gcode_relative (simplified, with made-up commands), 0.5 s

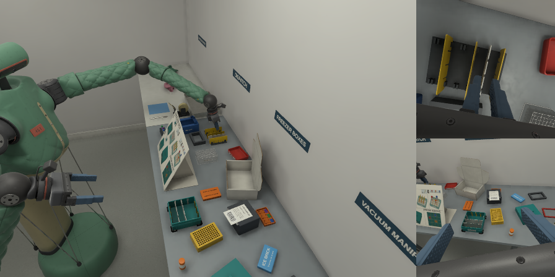R 667 -470 456, 77 47 -43, 57 -81 13, 110. L 1014 430 111, 21 8 -97, 35 -94 0, 16. Base. Camera 1062 -986 1042, -6 81 -59, 100 7 0

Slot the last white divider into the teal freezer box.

T1 G91 G1 X-0.4 Y-0.1 Z0.1
T2 G91 G1 X9.1 Y3.7 Z-29.9 A0.1 B0.5 C0.0 S15.9
